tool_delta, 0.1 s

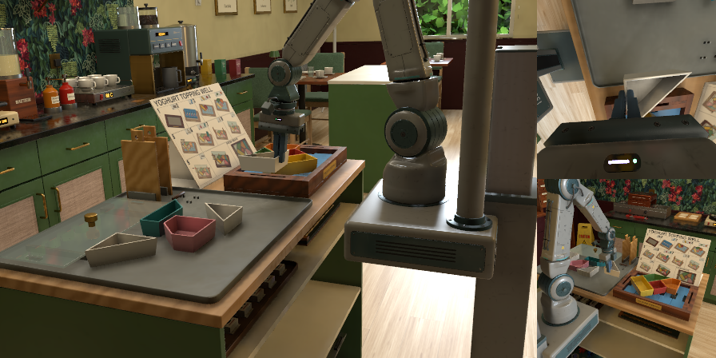R 15 363 1445, -9 100 3, -92 -10 37, 3. Base. Camera 493, -1 28 96, 100 4 0

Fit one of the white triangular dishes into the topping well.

R448486495500499500497 B500500500
